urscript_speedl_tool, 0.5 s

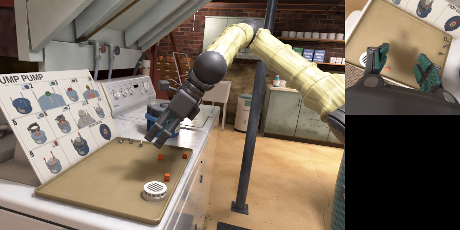R -26 217 638, -54 84 7, 11 -1 99, 73. Camera 342, 2 24 97, 100 -7 0

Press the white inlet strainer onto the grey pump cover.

speedl(in_tool([-0.056, -0.196, 0.058, 0.13, 0.04, -0.22]), a=5)
rq_move(89)
